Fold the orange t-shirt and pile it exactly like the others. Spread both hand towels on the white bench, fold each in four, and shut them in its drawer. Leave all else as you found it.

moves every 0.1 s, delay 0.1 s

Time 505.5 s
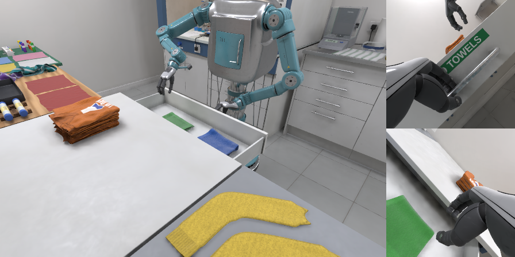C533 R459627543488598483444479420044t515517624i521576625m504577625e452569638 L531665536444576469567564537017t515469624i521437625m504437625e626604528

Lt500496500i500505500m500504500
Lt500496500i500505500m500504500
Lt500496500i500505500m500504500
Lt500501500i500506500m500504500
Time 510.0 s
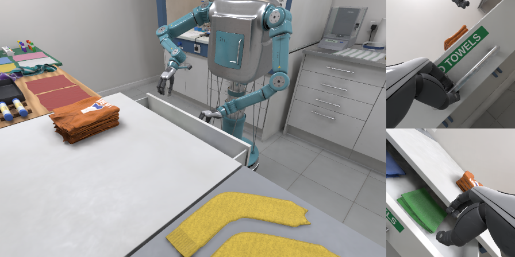C533 R459627543488598483444479420044t515517624i521576625m504577625e452569638 L504666511444577469567564537000t516462623i520452624m505456620e606604521

L487494488
L490494490
hold
hold
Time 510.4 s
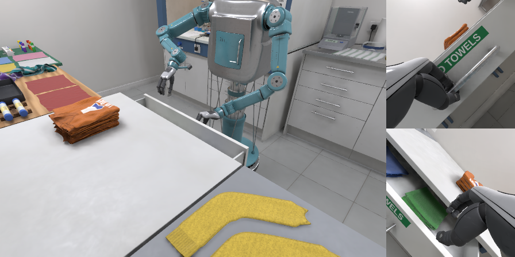C533 R459627543488598483444479420044t515517624i521576625m504577625e452569638 L501666509444577469567564537000t516461623i520452624m505456620e604604520

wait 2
B501500500
B503500500
B505500500
B506500500
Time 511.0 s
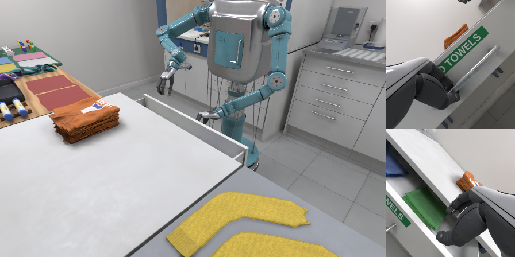C533 R459627543488598482444479420044t515517624i521576625m504577625e451569638 L501666508444577469567564537000t516462623i520452624m505456620e603604520

B507500500
B508500500
B509500500
B509500500
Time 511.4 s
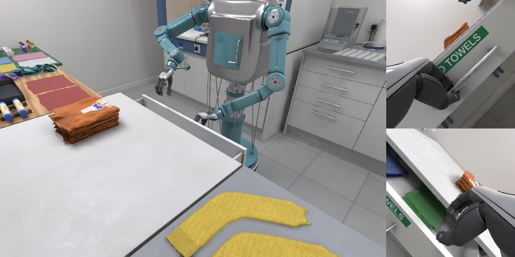C533 R457627540488598483444479420044t515517624i521576625m504577625e449569635 L499666506444577469567564537000t516461623i520452624m505456620e601604518

Lt500466482i498519490 B509500500
B510500500
B510500500
B510500500
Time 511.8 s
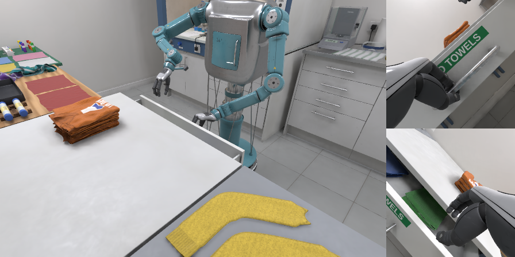C533 R454627538488598482444479420044t515517624i521576625m504577625e446569633 L496666503444577469567564537000t516462623i521452624m505456620e598604515

Li498518490 B510500500
B509500500
B508500499
B507500499
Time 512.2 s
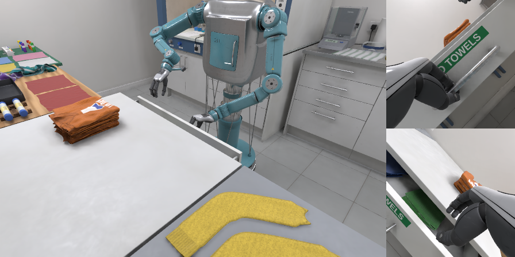C533 R450627535488598483444479420044t515517624i521576625m504577625e443569630 L492666500444577469567564538000t515461623i520452624m505456620e595604512

B506500500
B504500500
B503500500
hold
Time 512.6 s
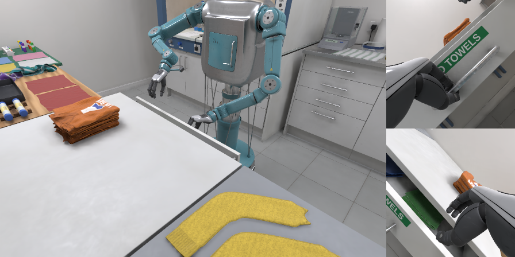C533 R448627533488598483444479420044t515517624i521576625m504577625e441569628 L490666498444577469567564537000t515461623i520452624m505456620e593604510

B501500500
B503500500
B506500500
B507500500
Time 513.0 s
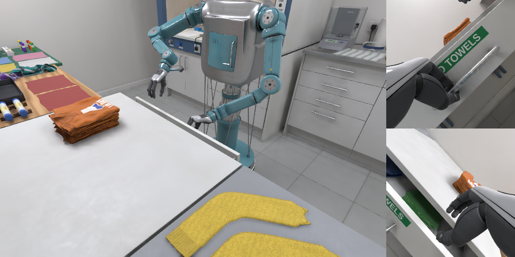C533 R448627532488598482444479420044t515517624i521576625m504577625e440569627 L490666498444577469567564537000t515461623i520452624m505456620e592604509

hold
hold
hold
hold
